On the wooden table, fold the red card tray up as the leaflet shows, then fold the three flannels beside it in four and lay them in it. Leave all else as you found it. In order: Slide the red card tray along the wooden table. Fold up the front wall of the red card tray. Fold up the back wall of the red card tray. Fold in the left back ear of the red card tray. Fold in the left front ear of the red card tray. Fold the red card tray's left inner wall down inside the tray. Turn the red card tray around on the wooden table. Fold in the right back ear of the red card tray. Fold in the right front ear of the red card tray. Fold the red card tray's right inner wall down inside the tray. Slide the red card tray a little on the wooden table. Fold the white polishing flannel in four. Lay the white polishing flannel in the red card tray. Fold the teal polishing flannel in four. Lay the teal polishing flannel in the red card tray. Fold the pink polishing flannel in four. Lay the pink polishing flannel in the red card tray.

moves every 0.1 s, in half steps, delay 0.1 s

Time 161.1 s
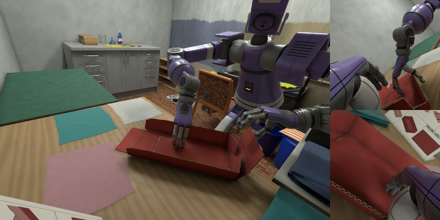C527 R527596379500600503476503403085t515497624i521596626m504596626r487597622e517532473 L576569360442581511580559484055t515488624i521418625m504418625r488417622e693526354

hold
Rm501499501
L500500500
hold
hold
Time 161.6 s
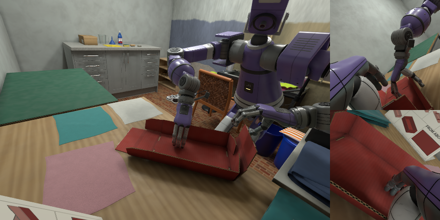C527 R527596379500600503476503403085t515497624i521596626m504596626r487597622e517532473 L572568360443581514579559480054t515488624i521418625m504418625r488417622e689524350

hold
Rm500500501 Lt500499500
hold
L496500501
Rm500501500 L491500501e493502497
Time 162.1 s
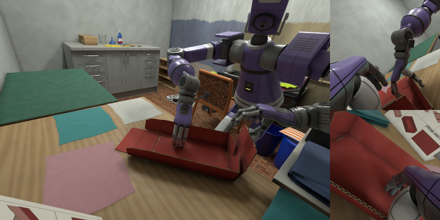C527 R527596379500600503476503403085t515497624i521596626m504596626r487597622e517532473 L572568360443581514579559480055t515488624i521418625m504418625r488417622e689524351

L489498498
L487498499
L487500499t500499500
Re501506494 L489500498e491502494
Re504504495 L483498496e491518497
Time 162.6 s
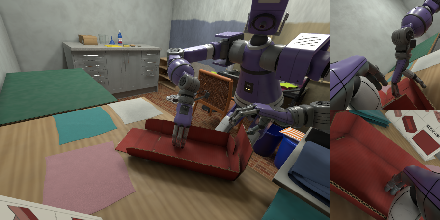C527 R527596379500600503476503403085t515496624i521596626m504596625r487597622e517533473 L570567360443581514579558480055t515488624i521418625m504418625r488417622e686522348

L476494496
L469502501
L468504499
Rm500500502 L470504498
L470506498t499499500
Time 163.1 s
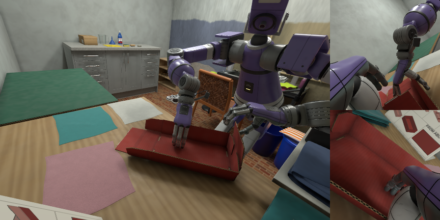C527 R527596379501600503476503403085t515497624i521596626m504597625r487597622e517533473 L564567360443581514579559480055t516488624i521418625m504418625r488417622e682529347

L473506499
L477508498t498499500
L481510496
Rm501501501 L481512496t497499500
L482514498
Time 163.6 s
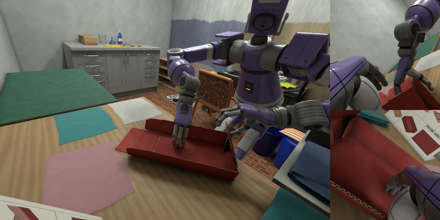C527 R527596379500600503476503403085t515497624i521596626m504596626r487597622e517533473 L558568360443581514579558480055t517488624i521418625m504418625r488417622e676535346

L482520498
L486518497t496499500
Lt496499500
Rm500501500 L497506499
hold
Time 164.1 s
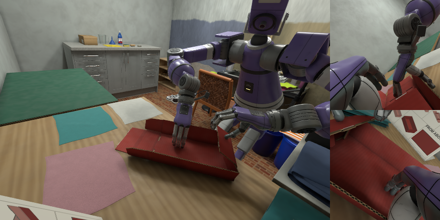C527 R527596379500600503476503403085t515496624i521596626m504597626r487597622e517533474 L554571360443581514579558480054t516488625i521418625m504418625r488417622e673539345

Rt500501501 Lt497500500
hold
Rt501501501
hold
hold
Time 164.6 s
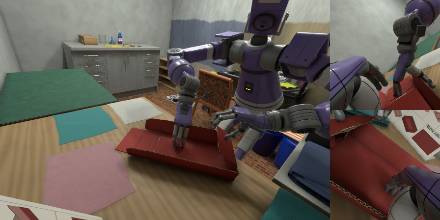C527 R527596379501600503476503403087t515495625i521596626m504597625r487597622e517533474 L554571360443581514579558480054t515487625i521418625m504418625r488417622e673539345

L495510496t497501500
Rt501503500 L492516495t497501499
L491518494
Rm500499502 L492518495
Lt496503500
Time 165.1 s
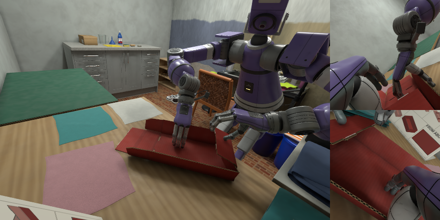C527 R527596379501600503476503403085t515497625i521596626m504597625r487597622e517533474 L554573359443581514579558480053t516486624i521418625m504418625r488417622e673540346

Rt500501500 L496510498
L504498495499500503500t496505501
Rt499500500 L514484493501498504500t495506501
L522474493502498506500
Rt499499500 L526472493502500506500t498504500
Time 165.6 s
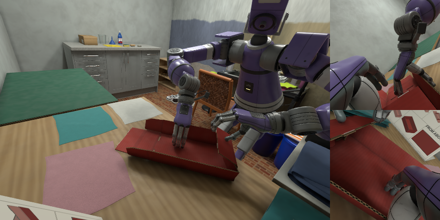C527 R527595379500600503476503403083t516498624i521596626m504596626r487597622e517533474 L555572358443581514578559481054t514488624i521418625m504418625r488417622e674539346

L534480490503500508500
Rm501501500 L543488489501500509500t501500500e544480517
L546492487501502509500t501498500e544482519
L542492487503502508500t502497500e541496523
L543496486503500508500t502497500e542526535
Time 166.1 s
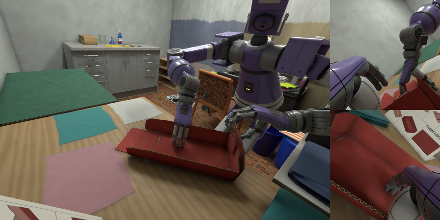C527 R527596379500600503476503403085t515497624i521596626m504597625r487597622e517533474 L566566355436576515574565482059t512492624i521418625m504418625r488417622e687534351

L552504485502500511500t502497500e548554552
Rm500501501 L560510482502500511500e546576568
L562512481502500511500
L560514482504500509500t501499500
L558518483504500509500e519562566
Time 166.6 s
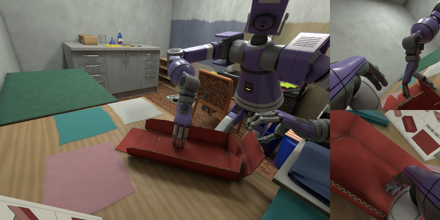C527 R527596379500600503476503403085t515497624i521596626m504597625r487597622e517533474 L580567351430570516568572483055t514489624i521418625m504418625r488417622e697548364

L555520486502500511500e512556562
L553520487503500512500
L545516488503502508500
L522510493502502503500
hold
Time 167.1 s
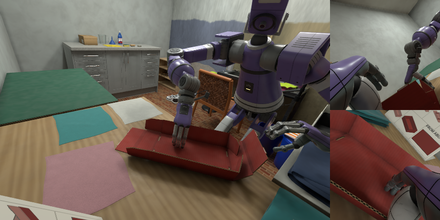C527 R527596379500600503476503403085t515497624i521596626m504597625r487597622e517533473 L595571348423562518560578485055t515488624i521418625m504418625r488417622e701560380

hold
L500500500
Rt501500500
hold
hold
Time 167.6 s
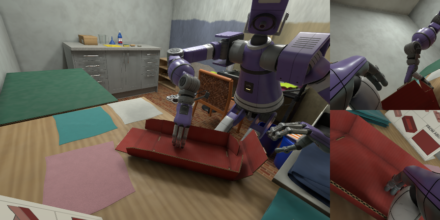C527 R527596379500600503476503403085t515497624i521596626m504597625r487597622e517533473 L595571348423562518560579485055t515488624i521418625m504418625r488417622e701560380

hold
L501516497
L503530498
L503534498
Rt499500500 L503534498
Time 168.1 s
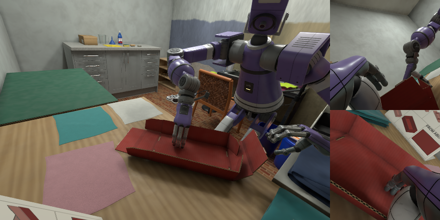C527 R527596379500600503476503403085t516497624i521596626m504597625r487597622e517533473 L596574347423562518560579485055t515488624i521418625m504418625r488417622e700562381

Rm500501502 L503532498e496508505
L502532499e495508503
L493522500e494508502
L484508501e492504495
L479504504e493502493
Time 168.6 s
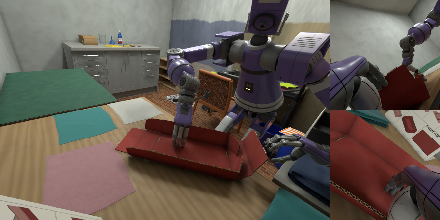C527 R527595379500600503476503403085t515496624i521596626m504596626r487597622e517533474 L596582347423561518560579485055t515488624i521418625m504418625r488417622e698565382

Rt500501500m500502500 L479502504
L473498506
L468492506
L465492509
L464492507
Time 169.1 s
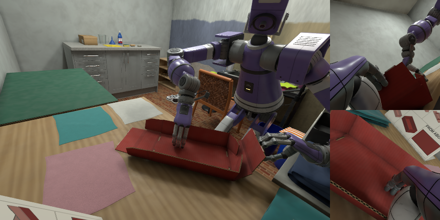C527 R527596379500600503476503403085t515497624i521596626m504597625r487597622e517533474 L589582349423562518560579485055t515488624i521418625m504418625r488417622e696566380

L466494506
L467496507
L467498507
L464496507
R494504494500500500500 L500504493502500499500i500499500 B500500500
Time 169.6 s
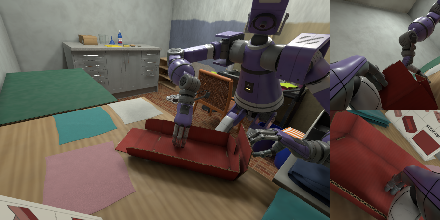C527 R527595379500600503476503403085t515497624i521596626m503599625r487597622e517533473 L581581352424562518560578485055t515488624i521419625m504418625r488417622e692567376

hold
L499502496500500500500
Rm500499500
Rm500499500
hold
Le505486490
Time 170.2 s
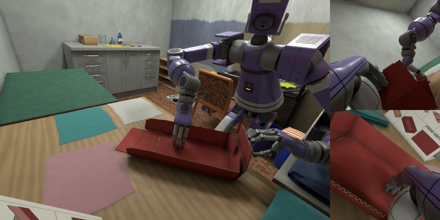C527 R527596379500600503476503403085t515497624i521596626m504598626r487597622e517533473 L581581351424562519561578485055t515488624i521418625m504418625r488417622e692567376

Rm500498500 Li500499500e508478483
L500502500e509478485
Le505490492
hold
Rt500500501
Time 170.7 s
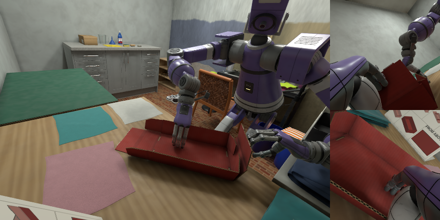C527 R527596378500600503476503403085t515497624i521596626m504597625r487597622e517533473 L581581351424562519561578486055t515488624i521418625m504418625r488417622e694563373

hold
hold
Rt501501500 Le505480485
Le510460472
Rm500498500 Le509458470
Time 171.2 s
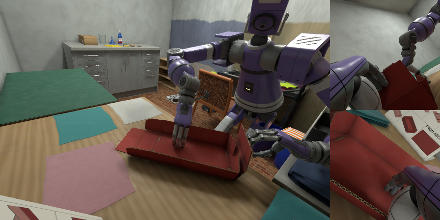C527 R527596379500600503476503403086t515496625i521596626m504597625r487597622e517533473 L581581351424562518560578486055t515488624i521418625m504418625r488417622e694561372

Le506460472
Rt500501500 Le502464475
hold
Rt500501499
hold
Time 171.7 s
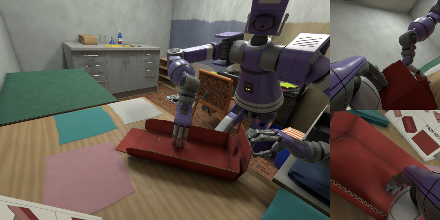C527 R527596378500600503476503403085t515497625i521596626m504597625r487597622e517533473 L581581351424562518561578486055t515488624i521418625m504418625r488417622e696552366

hold
Rt500499500
L496500501
L488498503501500497500
L479498504498500494500i500500501
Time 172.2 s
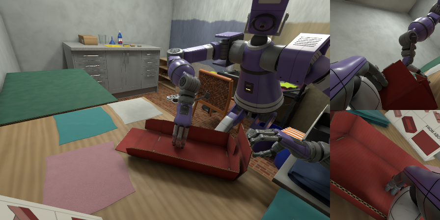C527 R527596378500600503476503403085t515497624i521596626m504597625r487597622e517533473 L581581351424562518561578486055t515488624i521418625m504418625r488417622e696552366

L474496505498500494500e487498487
L474496505498500494500i500501500e485502488
L474500507497500492500e483498485
L474502507497500492500
L471502507497500492500
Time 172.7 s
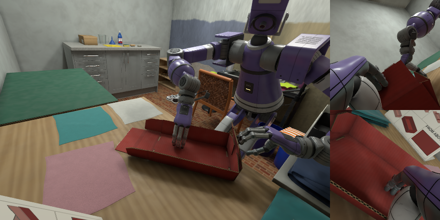C527 R527596378500600503476503403085t515497624i521596626m504597625r487597622e517533473 L575581353428567518565574484055t515488624i521419626m504418625r488417622e692551362

L473504506499500491500
Rm500499501 L476504506499500491500i500499500e481492481
L477506505496498491500e483494485
L477506505496500491500i500498500e481490481
L481506503497500492500e482490483
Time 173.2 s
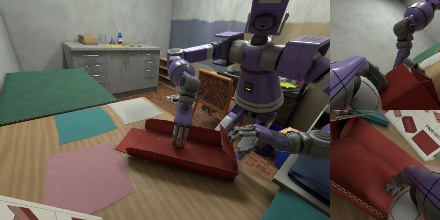C527 R527596378500600503476503403085t515497624i521596626m504596625r487597622e517533473 L568582354433573516571568483054t515488624i521419625m504419625r488417622e686549356

L489506502m500498501
Li500501500m500497501
L498504501502500499500i500501500
Rm501500500
Lm500497501
L498504501499500496500t500496500i500504500m500503501r500504500
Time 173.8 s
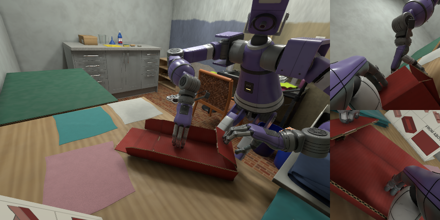C527 R527596378500600503476503403085t515497624i521596626m504596626r487597622e517533473 L566582355436575515573566483054t515488624i521418625m504419625r488417622e684547354

L500506500497500488500t500495500i500505500m500504501r500505500
L500508500496502479500t500499500i500501500m500501500r500505500e488456474
L498512501495502474500t500491499i500504499m500504499
L498516501493500471500t501481497i500511499m500508499
L497516499494500468500t502470493i500517497m500512498
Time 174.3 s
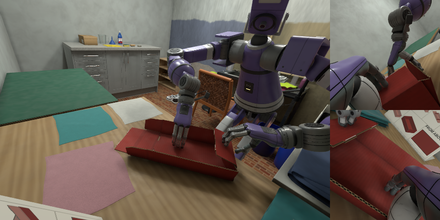C527 R526596379500600503476503403085t515497624i521596626m504597625r487597622e517533473 L566583355445583513580556481049t515484624i521421625m504418625r488422622e681539349

L494516499494500466500t502476493i500518497m500513498
L494518499493500464500t499514502i500500501m500503500
L494522499491500468500t499517503i500499501
L498522497494500480500t499519502i500498501m500501501
Lt500508501
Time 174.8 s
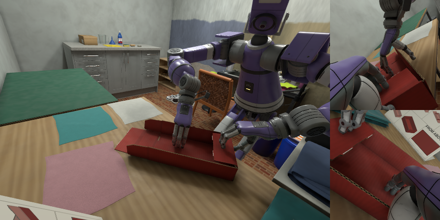C527 R527596379500600503476503403085t515497624i521596626m504597625r487597622e517533473 L565583355470595507592531478041t515482625i522426625m504424624r488423622e674534344

Lt500499500i499497501
Li499497501
Lm500500502
Rm500499500 Li499498500m499500502
hold
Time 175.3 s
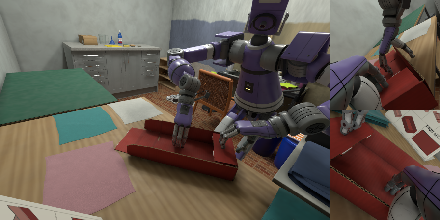C527 R527596379500600503476503403085t515497624i521596626m504597625r487597622e517533473 L565584355470595506592531477045t515484625i521423626m505424624r488423622e674534344

Lm499499503
R499502498 L502520499502500496500i501501499
L506514498504500502500i501502500
L508508497505500508500
L508500497506500513500
L509496496505500516500
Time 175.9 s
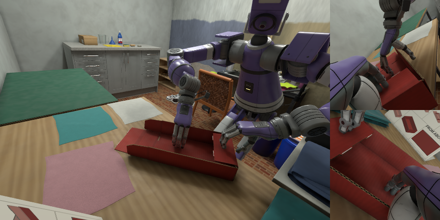C527 R527596379500600503476503403085t515497624i521596626m504597625r487597622e517533473 L565584355465593508591536478045t515483625i521423626m504423626r488423622e676533345

L512496497504500517500m499500501
L512500497505500518500
L512502497505500518500m500501500
L512502497505500518500m500502499
L512504497507502522500
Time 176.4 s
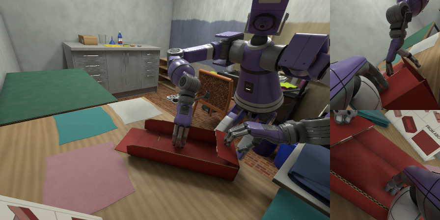C527 R527596379500600503476503403085t515497624i521596626m504596625r487597622e517533473 L568582354450586512583552480045t515483625i521424626m503422627r488423622e682532347

L514506496505500523500m500502499
L513504494504498517500m501502499
Lm501502499
Lm501502499
L500502500m500502499
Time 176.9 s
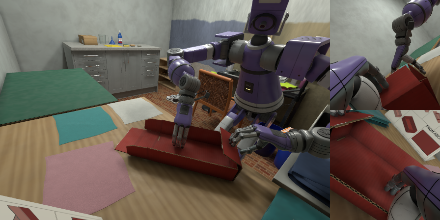C527 R527596379500600503476503403085t515497624i521596626m504597625r487597622e517533473 L570582353437576515574564482045t515483625i521424626m504423626r488423622e687540353

Rm499500501
hold
hold
Rm500501500
hold
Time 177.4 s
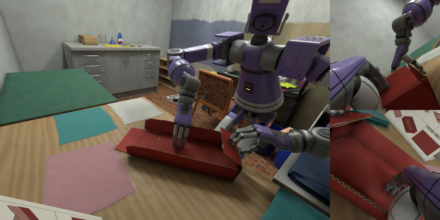C527 R527595378500600503476503403085t515497624i521596626m504596626r487597622e517533473 L570582353437576515574565483044t515483625i521424626m504424625r488423622e687540353

Lt500498500i500502500r500502500
L495504503498502494500t500497499m500501500r500504500
L491508504496502486500t501489498i500507499m500503500e485480484
L488510503496500479500t501479496i500512498m500506499e479472478
L488512503495500474500t502475493i499516496m500508498
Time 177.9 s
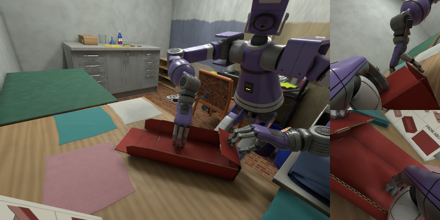C527 R527596379500600503476503403085t515497624i521596626m504597625r487597622e517533473 L569583354441580514577561481040t515480624i521425626m504424625r488426622e685538351

L491512501494500476500t499506501i499500500m500502500
L493510500495500477500t499514503i500498501
L493510500496500479500t499519504i501496501m500499502
L493512500496500479500t500508501
L491514501495500477500t500501500m500500502
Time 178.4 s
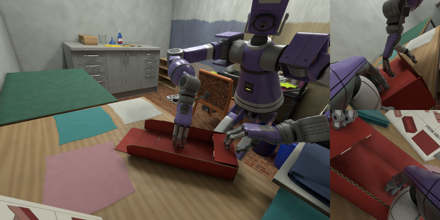C527 R527596379500600503476503403085t515497624i521596626m504597625r487597622e517533473 L567584354458590510588543479036t515479625i521427626m504427624r488427622e679532346

L489518502493500471500
L490518499494498473500i500501500m500499502
L494510499497498485500t500499500
hold
Rm500501500 L500504500m500502500
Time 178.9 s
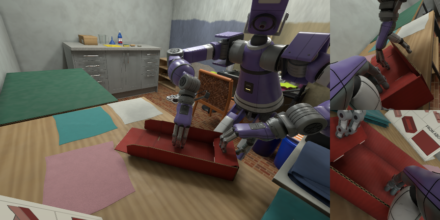C527 R527596379500600503476503403085t515497624i521596626m504597625r487597622e517533473 L565586354476597505594525478038t515480625i521427626m504426626r488427622e672534344

L500504500501500497500i499501500
hold
Lm500502500
Lm500503500
hold
